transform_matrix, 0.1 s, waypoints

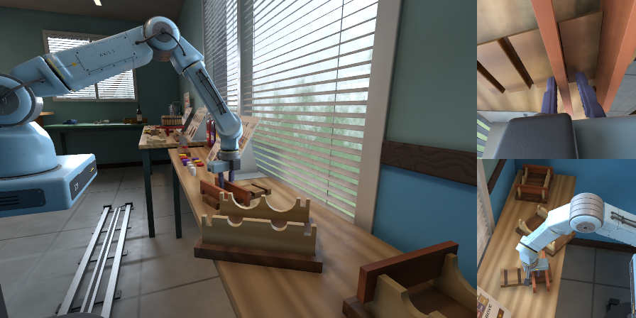R 616 13 767, 0 0 -100, -96 -28 0, 28. Camera 376 -738 1025, 33 92 -21, 94 -34 0
matrix: 0.282 -0.959 -0.001 0.616 -0.959 -0.282 -0.001 0.013 0.000 0.001 -1.000 0.767; gripper: 0.028

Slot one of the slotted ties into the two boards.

matrix: 0.297 -0.955 -0.001 0.613 -0.955 -0.297 0.001 0.012 -0.001 0.001 -1.000 0.759
